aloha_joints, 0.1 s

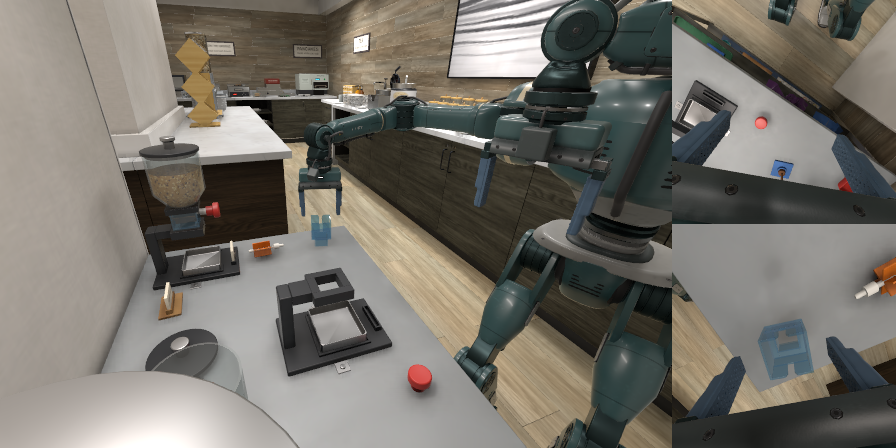R joints 90 88 -97 84 -89 83 -58, 373 -578 116, -1 0 -100, 81 -59 -1, 88. L joints 112 1 -90 81 -69 94 -100, 410 -74 296, 0 0 -100, 0 100 0, 110. Torso joints 348. Base. Camera 861 41 461, -59 -67 -44, -75 66 1
[1.947, 0.026, -1.574, 1.407, -1.201, 1.636, -1.748, 1.00, 1.570, 1.542, -1.694, 1.474, -1.557, 1.456, -1.009, 0.80, 0.348, 0.000, 0.000, 0.000]

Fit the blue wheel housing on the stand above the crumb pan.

[1.947, 0.026, -1.574, 1.407, -1.201, 1.637, -1.748, 1.00, 1.560, 1.540, -1.699, 1.469, -1.555, 1.440, -1.013, 0.80, 0.348, 0.000, 0.000, 0.000]
